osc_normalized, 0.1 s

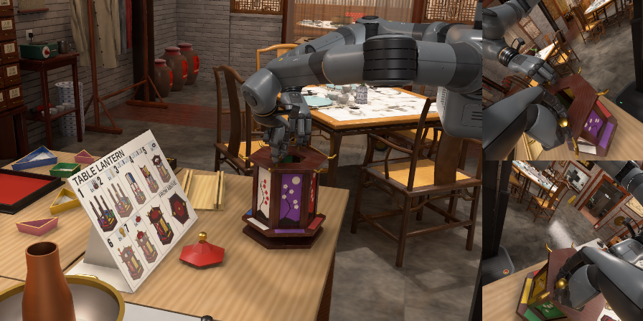R 492 -17 257, -1 0 -100, -43 90 0, 16, tips 17 31 123, 25 62 125, 6 64 125, -14 42 57. L 524 155 257, 0 0 -100, 14 99 0, 16, tips 19 -31 123, 25 -64 124, 6 -64 124, -14 -43 56. Base. Camera 286 1460 712, 23 -91 -33, -97 -26 3

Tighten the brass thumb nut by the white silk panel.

[0.000, 0.000, 0.000, 0.000, 0.000, 0.000, 0.98, 0.000, 0.000, 0.000, 0.000, 0.000, 0.000, 0.000, 0.000, 0.000, 0.000, 0.000, 0.000, 0.000, 0.000, 0.000, -0.003, -0.013, -0.012, 0.98, 0.000, 0.000, 0.000, 0.000, 0.000, 0.000, 0.000, 0.000, 0.000, 0.000, 0.000, 0.000, 0.000, 0.000, 0.000]
